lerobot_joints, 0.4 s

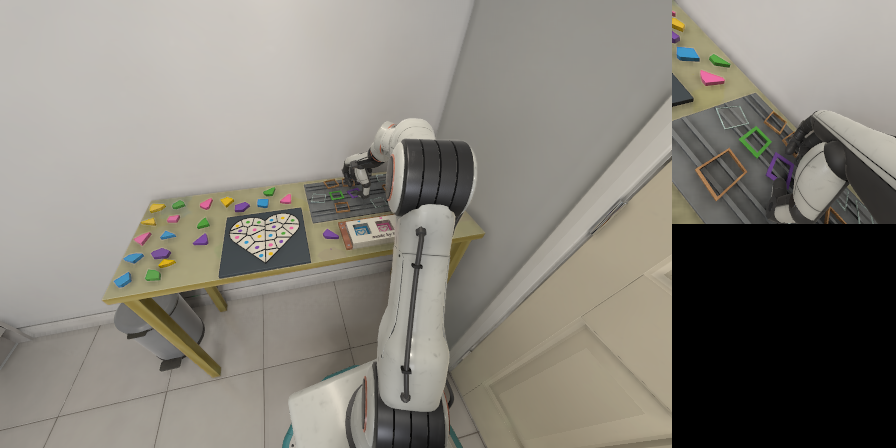R joints 25 28 86 21 45 -65, 724 -209 25, 0 1 -100, 99 14 0, 29, tips 24 32 155, 23 102 157, 9 62 106, -14 57 94, -30 55 85. Torso joints 332. Base. Camera 19 127 603, 67 -25 -70, -34 -94 0
{"j1.pos": 25.1, "j2.pos": 27.8, "j3.pos": 86.1, "j4.pos": 20.5, "j5.pos": 45.0, "j6.pos": -65.5, "grip.pos": 21, "thumb_x.pos": 23.6, "thumb_y.pos": 31.8, "thumb_z.pos": 154.9, "index_x.pos": 23.4, "index_y.pos": 101.6, "index_z.pos": 156.9, "middle_x.pos": 9.0, "middle_y.pos": 61.9, "middle_z.pos": 105.6, "ring_x.pos": -13.7, "ring_y.pos": 57.0, "ring_z.pos": 93.6, "little_x.pos": -30.3, "little_y.pos": 55.3, "little_z.pos": 84.7, "t1.pos": 331.9, "forward.pos": 0.0, "left.pos": 0.0, "turn_left.pos": 0.0}

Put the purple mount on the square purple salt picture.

{"j1.pos": 25.2, "j2.pos": 27.9, "j3.pos": 86.7, "j4.pos": 21.6, "j5.pos": 44.0, "j6.pos": -66.1, "grip.pos": 21, "thumb_x.pos": 23.5, "thumb_y.pos": 31.8, "thumb_z.pos": 154.8, "index_x.pos": 23.5, "index_y.pos": 101.6, "index_z.pos": 156.8, "middle_x.pos": 9.0, "middle_y.pos": 61.9, "middle_z.pos": 105.7, "ring_x.pos": -13.7, "ring_y.pos": 56.9, "ring_z.pos": 93.7, "little_x.pos": -30.0, "little_y.pos": 55.3, "little_z.pos": 84.7, "t1.pos": 331.9, "forward.pos": 0.0, "left.pos": -0.1, "turn_left.pos": 0.0}
